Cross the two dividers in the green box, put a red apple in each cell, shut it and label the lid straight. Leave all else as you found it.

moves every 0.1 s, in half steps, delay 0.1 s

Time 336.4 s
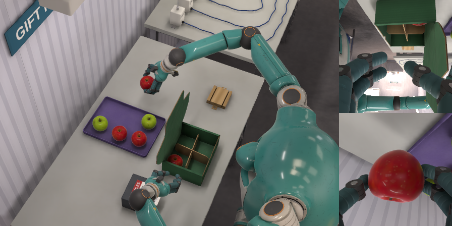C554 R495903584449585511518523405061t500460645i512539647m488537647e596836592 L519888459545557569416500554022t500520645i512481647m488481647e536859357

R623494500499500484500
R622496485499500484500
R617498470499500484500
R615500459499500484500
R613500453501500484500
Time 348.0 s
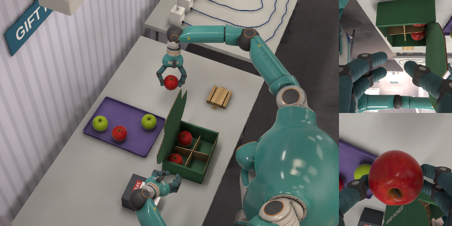C554 R521902584498596471599507514059t500462645i512539646m488537646e597839592 L519887459544557569416500554022t500520645i512481647m488481647e536858357

R619500458500486498500
R608500437500486498500
R589504419500484498500
R555504397500484500500
R521506382498484500500
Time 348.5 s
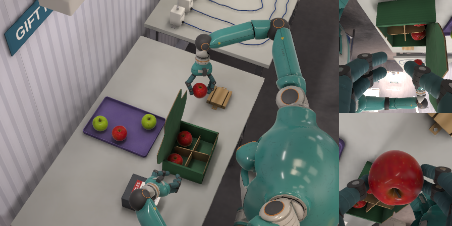C554 R551902571502596472596507528059t500462645i512539646m488537646e623830597 L519887459544557569416500554022t500520645i512481647m488481647e536858358

R494506374498486498500
R480506373500486498500
R476506374500486500500e409520486
R476508376500488500500e401518477
R476506374500488500500
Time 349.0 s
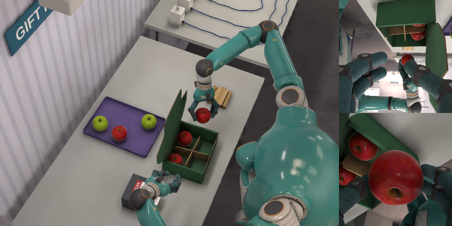C554 R551904538506596473591506541058t500462645i512539646m488537646e609833596 L519887459544557569416500554022t500520645i512481647m488481647e536858358

R478506376500486500500
R477514387500488500500
R476518401500490500500
R479518428500492500500
R485516454500494502500
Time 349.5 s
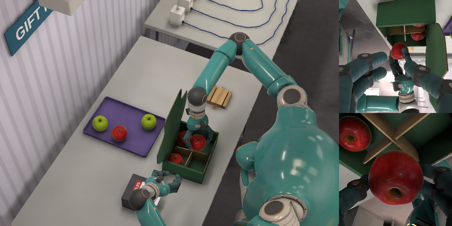C554 R545907506509596474586506551058t500462645i512539646m488537646e581841584 L519888459544557569416500554022t500520645i512481647m488481647e536858358

R494510478e481502486
hold
hold
hold
R500514498498500498500
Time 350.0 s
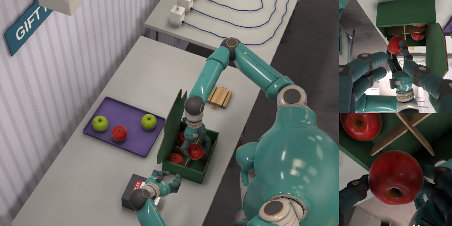C554 R544909500509596475584506553058t500462645i512539646m488537646e576842579 L519887459544557569416500554022t500520645i512481647m488481647e536858357

R503532495497502493500
R506548493496504491500
R508558491496504491500
R506558493497502493500
R503552497
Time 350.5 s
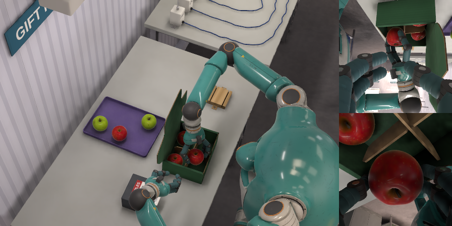C554 R545919499514595472586503551058t500462645i512539646m488537646e574848578 L519887459544557569416500554022t500520645i512481647m488481647e536858357

R500542498503502503500
R501530496509502508500
R502522492514502513500
R502518492514502513500t500507499i500495500m500495500
R501510494509502508500t500502500i500498500m500498500
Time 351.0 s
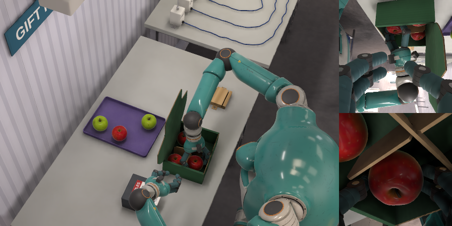C554 R545929497510597477586503550058t500462645i512539646m488537646e572854576 L519887459544557569416500554022t500520645i512481647m488481647e536858357

Rt500499500i500501500m500501500
Rt500498500i500502500m500502500
hold
hold
hold
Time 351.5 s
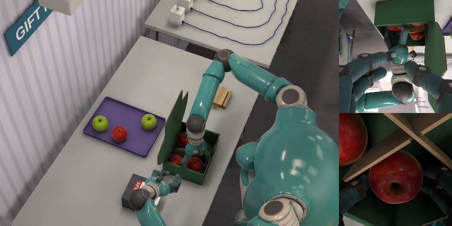C554 R545931497506598480587505550062t500461645i512541647m488538647e571854575 L519887459544557569416500554022t500520645i512481647m488481647e536858357

hold
R500482502
R500462502t500499500e502470502
R500434502t500499500i500499500
R500414508t500495500i500502500m500505500
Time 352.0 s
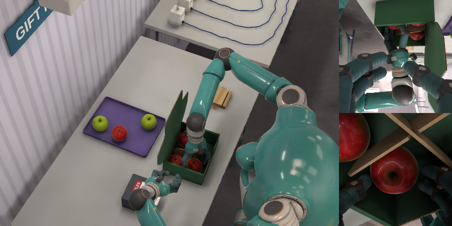C554 R545927497506598480587505550063t500460645i512541647m488539647e571851575 L519887459544557569416500554022t500520645i512481647m488481647e536858357

R505410532502498502500t500493500i500505500m500507500
R512418558501494506500
R520446588500490508500i500503500
R525478610500490508500
R528492618500490510500
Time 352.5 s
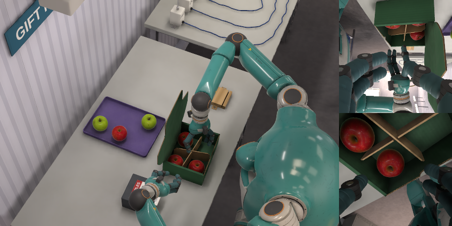C554 R547906509503598481584508553075t500454645i512546647m488545647e583838585 L519887459544557569416500554022t500520645i512481647m488481647e536858357

R528492618501488513500e623468547
R527492620501488513500
R528492618502490511500
R525492620502490511500
R521492619501488513500
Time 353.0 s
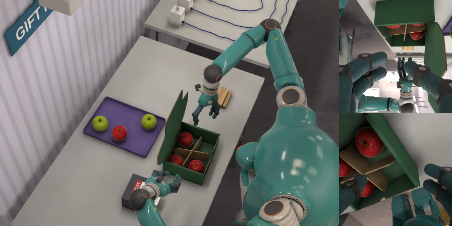C554 R554904542494598481577517561075t500453645i512546647m488546647e616830597 L519887459544557569416500554022t500520645i512481647m488481647e536858357

R503492619503488513500
R478492614503486515500
R441496596503486515500
R412498575503486513500
R394500557503488513500e427526505
